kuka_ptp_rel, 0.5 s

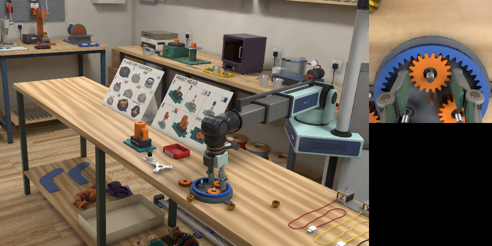R joints -53 90 147 144 1 -99 9, 481 571 30, -11 -11 -99, -70 72 0, 48. Torso joints 613. Base. Camera 504 1917 707, 8 -94 -32, -99 -10 5

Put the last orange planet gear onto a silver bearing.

PTP_REL {A1 0.00, A2 1.37, A3 0.0, A4 0.0, A5 0.02, A6 -1.37, A7 0.03}
GRIP(62.9)
